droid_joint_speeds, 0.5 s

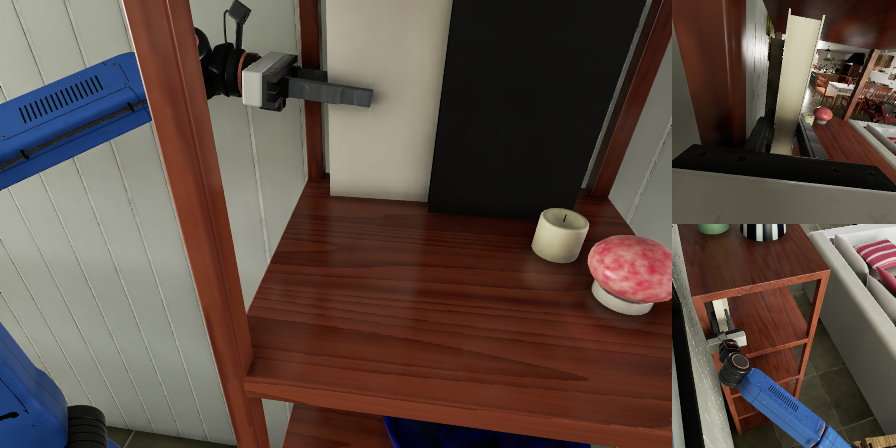R joints 42 -10 84 119 -43 58, 619 -604 1315, 19 -97 -11, -98 -19 0, 40. Camera 16 -781 1500, 78 29 -55, 34 -94 -1

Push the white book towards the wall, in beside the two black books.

[-0.16, -0.20, 0.48, -0.57, -0.01, 0.61, 0.69]
